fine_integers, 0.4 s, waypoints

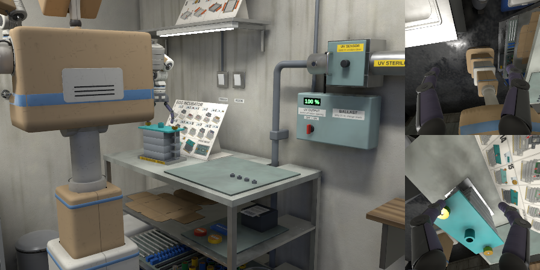R 454 -544 179, 0 1 -100, -44 -90 -1, 104, tips 0 -61 146, 0 59 147. L 432 123 398, 1 0 -100, -1 -100 0, 126, tips 0 75 146, 0 -74 147. Base. Camera -1263 429 458, 80 -58 -18, -59 -81 -1
45437,-54394,17895,-30554,7015,99,10388,0,-6100,14606,0,5949,14659,43152,12309,39793,31387,-177,84,12610,0,7452,14604,0,-7408,14654,0,0,0

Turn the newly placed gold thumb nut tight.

42497,-54281,17855,-30641,6945,147,9771,0,-5493,14693,0,5990,14702,43113,12328,39797,31356,-151,179,12610,0,7452,14604,0,-7408,14654,36,-2,-1
